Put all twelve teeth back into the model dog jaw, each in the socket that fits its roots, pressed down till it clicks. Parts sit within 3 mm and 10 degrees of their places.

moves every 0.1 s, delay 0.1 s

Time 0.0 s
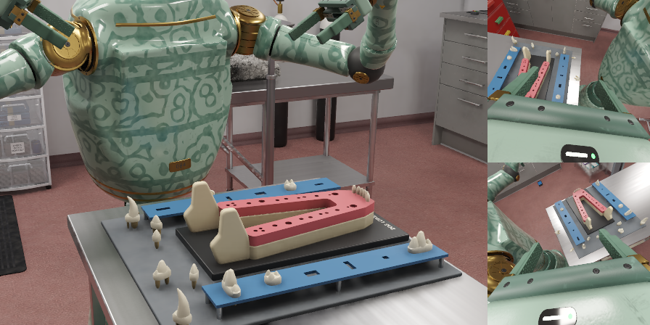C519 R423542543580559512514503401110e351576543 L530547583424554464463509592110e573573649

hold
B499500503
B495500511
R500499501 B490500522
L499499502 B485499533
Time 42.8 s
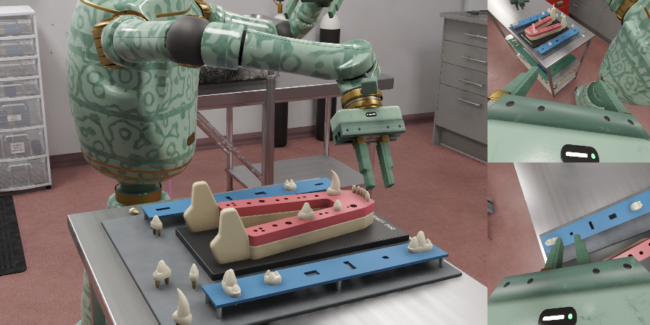C519 R554598504513581442402501479022e476544550 L542547681462554425414508550110e533572761

B519507488
B517506489
B516505490
B514504491
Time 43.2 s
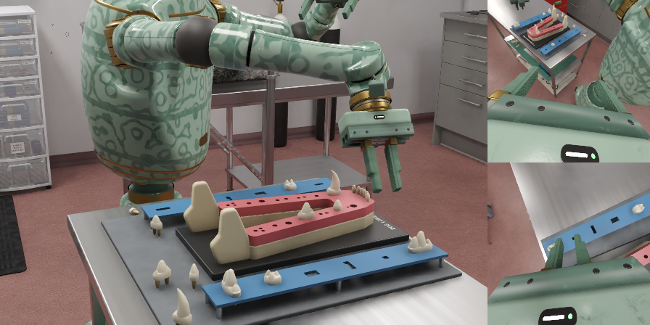C519 R556598500511581442402501483022e480544549 L550547678459554426415509553110e544572758

B512504492
B509503494
B507503495
B505502497
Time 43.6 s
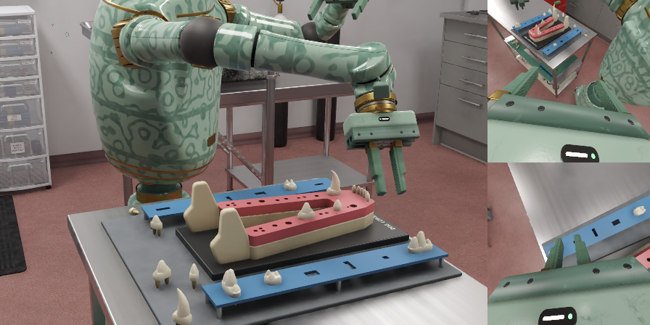C519 R558598498510581442401501485022e482544548 L555547675458554427417508554110e552572755

hold
hold
hold
hold
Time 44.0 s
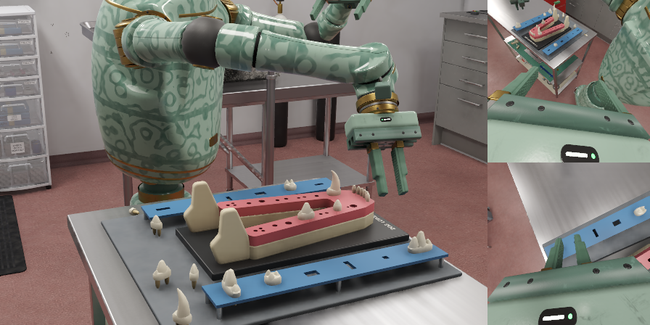C519 R558598497509581442401501485022e483544548 L556547675458554427417509555110e553572755

hold
hold
R490499496501499500513
R478498491501498500500
R464498484502496500500
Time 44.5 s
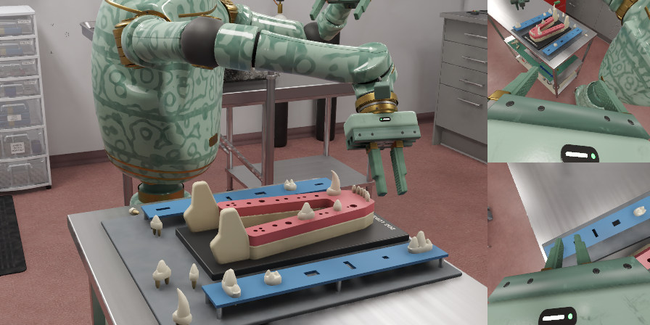C519 R557598497510581442401501484024e482544547 L556547675458554427417508555110e553572755

R453499479502494501500
R447503476503493501500
R444507475503493501500
R443511474503494501500
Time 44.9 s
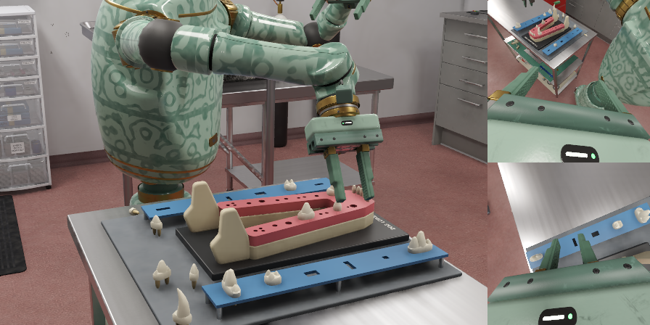C519 R539598488514582445403501477035e462545540 L556547675458554427417509555110e553572755

R444514475503494502500
R444518475503493502500
R447521476503493501500
R451523477503494501500
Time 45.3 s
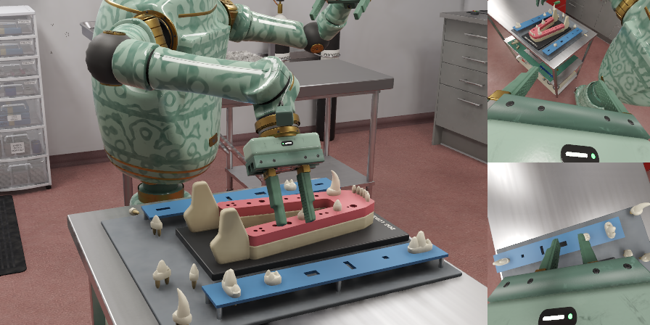C519 R515603478517585450405500468035e441550537 L556547675458554427417509555110e553572755

R456523480503495501500
R467518485502497501500
R478512490501498501500
R489506495
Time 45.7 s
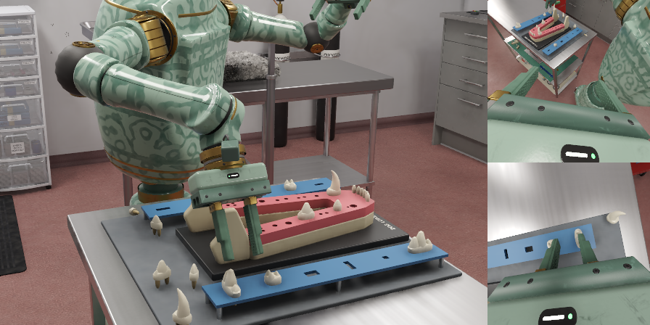C519 R497612469520587454408500461035e429555538 L556547675458554427417509555110e553572755

R496502499
hold
hold
R500505497500501500497
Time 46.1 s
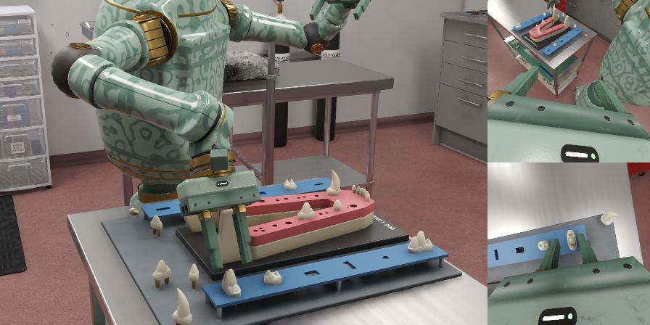C519 R494613468520587454408500460035e428555538 L556547675458554427417509555110e553572755

R500512494
R499517495500501500500
R499517498
R499513500
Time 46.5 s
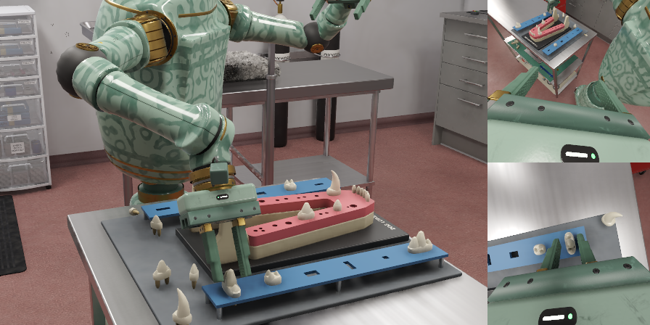C519 R494619466519587454408500461032e430555538 L556547675458554427417509555110e553572755

R500508500
R500504500
R500502501
hold
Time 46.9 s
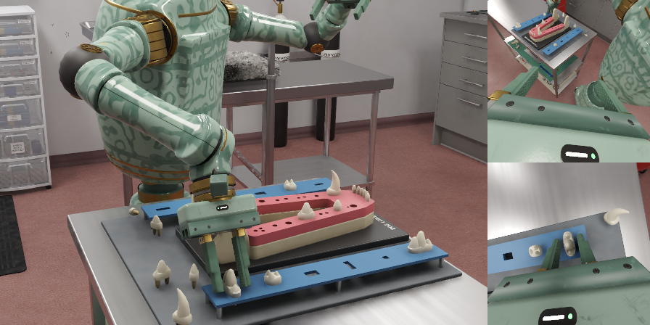C519 R494622466519587454408500461032e431556538 L556547675458554427417509555110e553572755

hold
hold
R500500500500500500468
hold
hold
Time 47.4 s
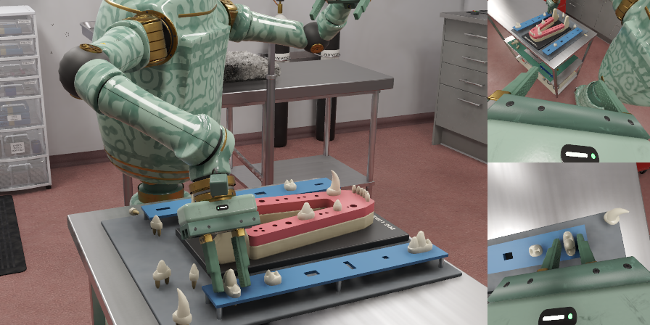C519 R494622466519586454408500461019e431556538 L556547675458554427417509555110e553572755

hold
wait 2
R500489501500501500500
R500479502500502500500
R503476508500508500500
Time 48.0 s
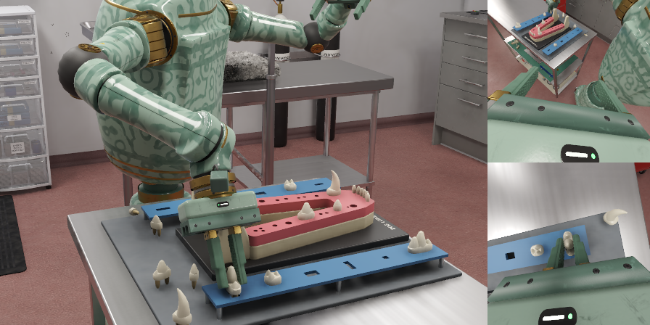C519 R494619466519587454408500462018e431556538 L556547675458554427417509555110e553572755

R506480515500516500500
R510483522499524499500
R511484527500529499500
R512485529500531500500e524489496
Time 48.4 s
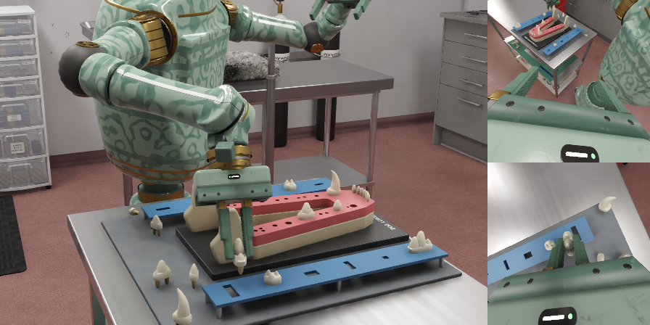C519 R497612473507586450401500487018e431554538 L556547675458554427417509555110e553572755

R513485529500531500500e531485497
R513486529500532500500e535486499
R512489530500532500500
R512493530500532500500
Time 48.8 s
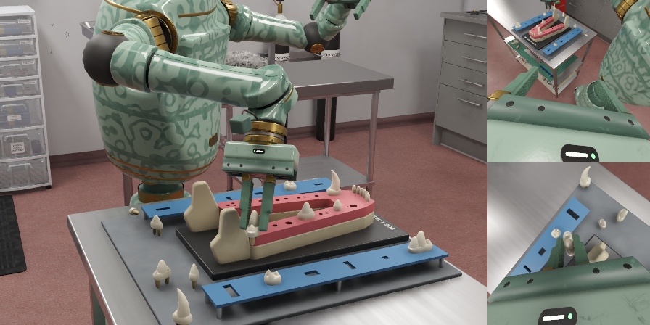C519 R503606486485587452405501531018e442550537 L556547675458554427417509555110e553572755

R512498530500532500500
R513502530500532500500
R513502530500532500500
R512503527500529500500
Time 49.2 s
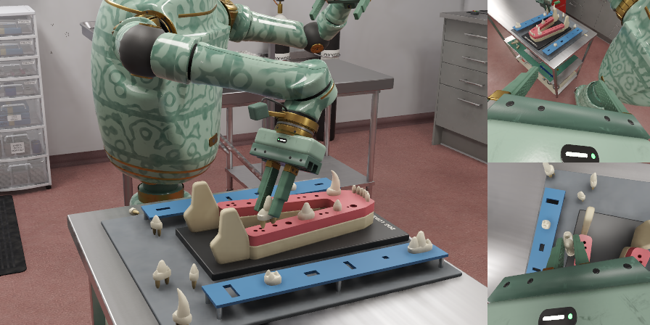C519 R508606498465586464429500570018e457547538 L556547675458554427417509555110e553572755

R510504525500526499500
R508504519500520499500
R505503513500514500500
R502501507501507500500
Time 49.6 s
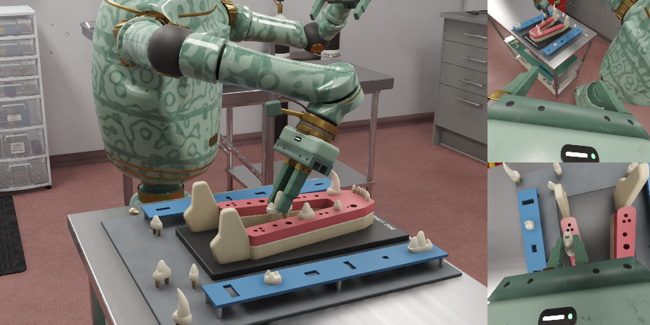C519 R513608508455586478457500590018e469547541 L556547675458554427417509555110e553572755

hold
hold
hold
R500500500
R501501501
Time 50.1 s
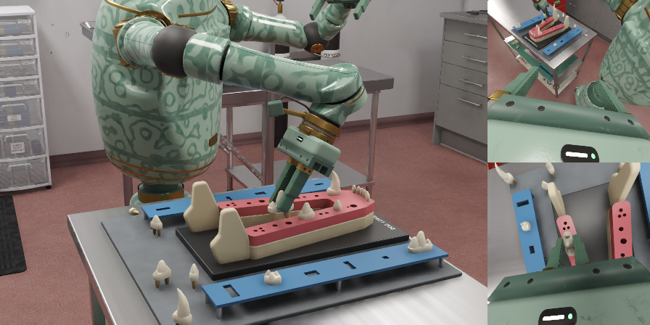C519 R513608509454587481460500592018e471547542 L556547675458554427417509555110e553572755

R502502503500499500500
R502503504499498500500
R501504503
R499505501
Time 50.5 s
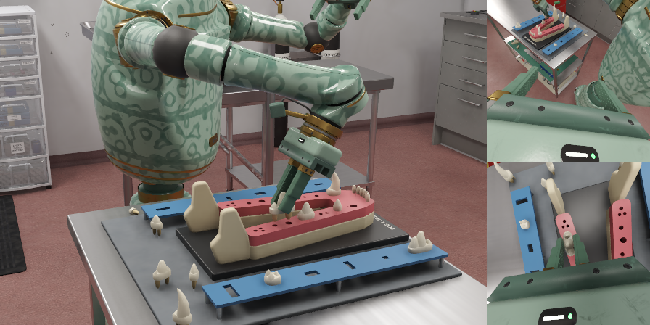C519 R514609510454586479459500591018e471548542 L556547675458554427417509555110e553572755

R499505500
R500505500
R500505500
R500506500
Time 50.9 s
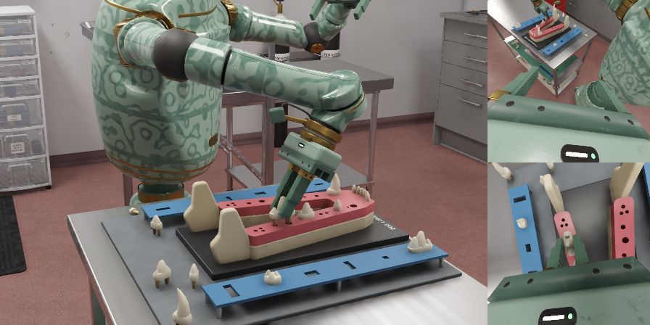C519 R514611510454586479459500591018e471549542 L556547675458554427417509555110e553572755

R500506500
R500505500
R500505500
R500505500
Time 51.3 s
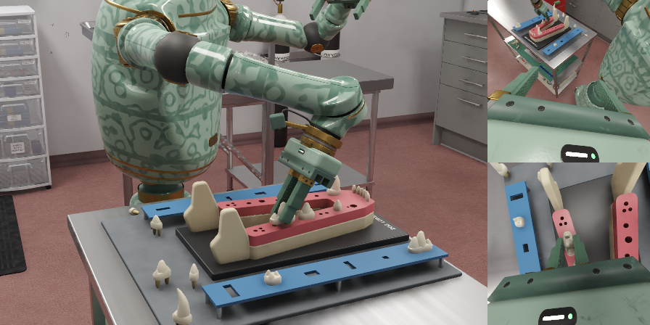C519 R514614510454586479459500591018e472550542 L556547675458554427417509555110e553572755

R500505500
R500508500
R499510500
R499513500
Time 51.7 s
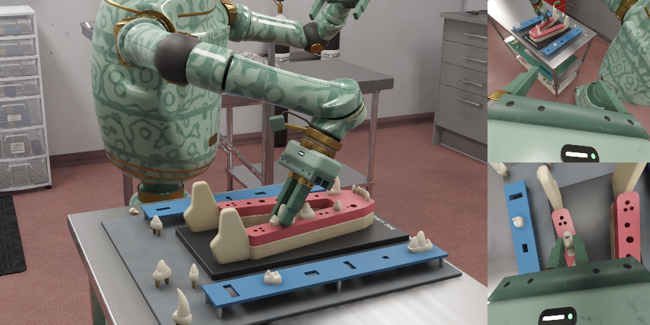C519 R514615510454586479459501591018e472551542 L555547675458554427417509555110e553572755

R501501499500500500500
R500501499
hold
hold
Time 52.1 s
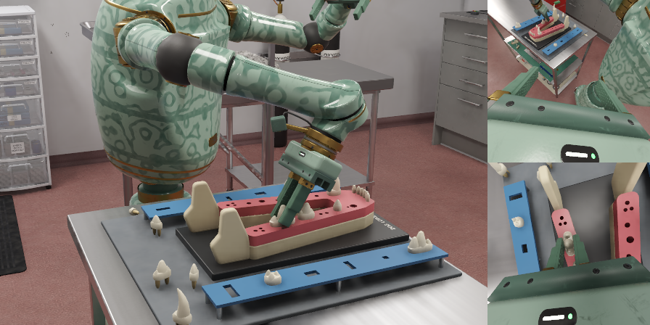C519 R514615510453586479459500591018e472551542 L556547675458554427417509555110e553572755

hold
R501501500
R501501500500499499500
R500501501
R500500501500500499510
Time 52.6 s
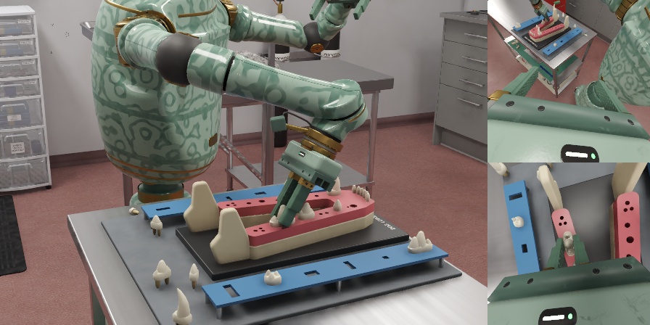C519 R514615510453586479459500591018e472551542 L556547675458554427417509555110e553572755

R500500501500500499509
hold
R500500500
hold
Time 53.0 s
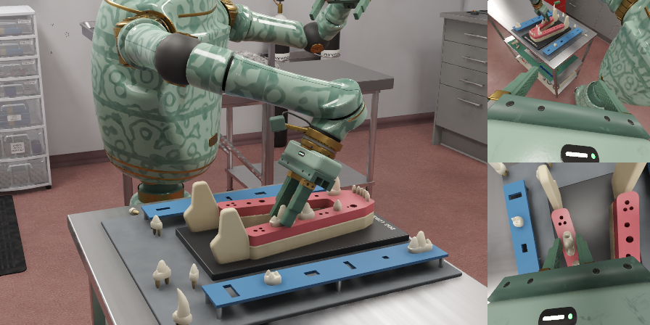C519 R514615510454586479459500591027e472551542 L556547675458554427417509555110e553572755

hold
R500499500
R499491500
R498481500500499500500
R496476501500494500500
R493477503500488500500
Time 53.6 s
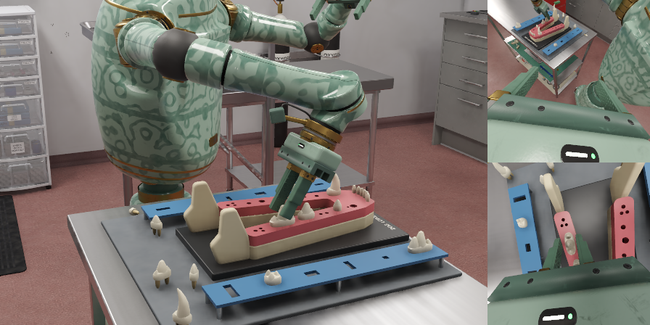C519 R514610510454586479458500591027e471549542 L556547675458554427417509555110e553572755

R488483505500481500500
R484490506500475500500
R482495507500471500500
R482496507500470500500
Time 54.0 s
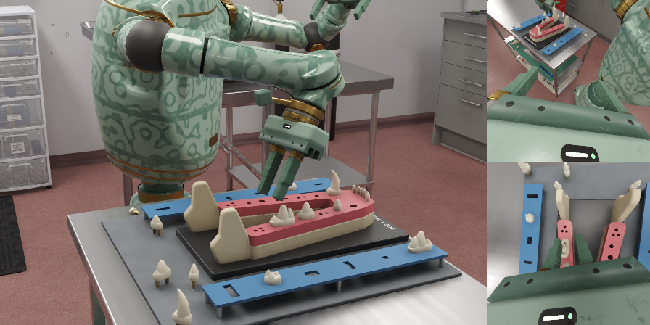C519 R509604512464587466432501574027e460545539 L556547675458554427417509555110e553572755

R481497508500470501500
R481498508500470501500
R480498509501470500500
R479497509501470500500
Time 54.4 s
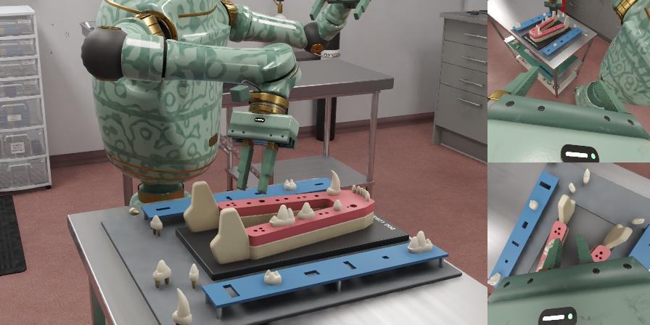C519 R501602515482586453407501537027e441548537 L556547675458554427417509555110e553572755

R478496509500470500500
R478497509500471500500
R477497510500471501500e451524516
R475497510500470501500e449520522
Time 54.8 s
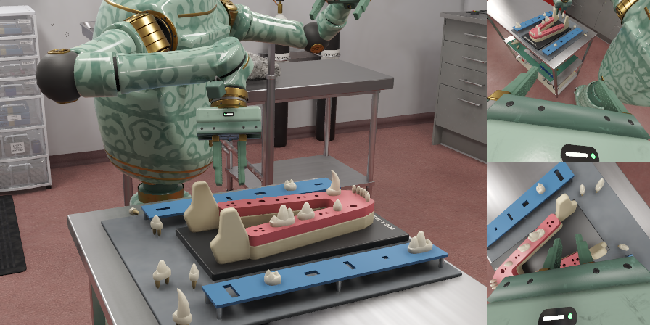C519 R492601518504587450400502495027e420558540 L556547675458554427417509555110e553572755

R472498510500470500500e446517529
R470499511500470500500
R467500513499470500500
R466502513500471500500
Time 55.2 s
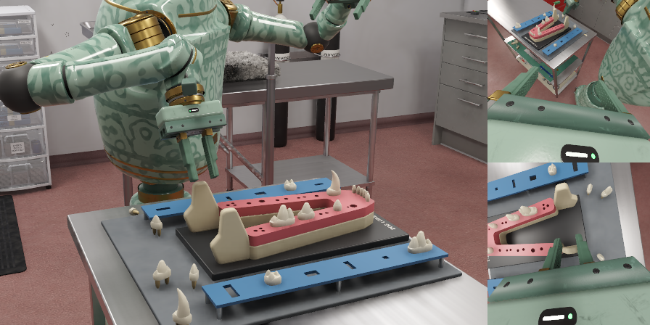C519 R480600523525586456412501453027e399566552 L556547675458554427417509555110e553572755

R467509513500475500500e462520546
R471519511500480500500e470519543
R476531510500486500500e478518539
R480539508500490500500e482510534
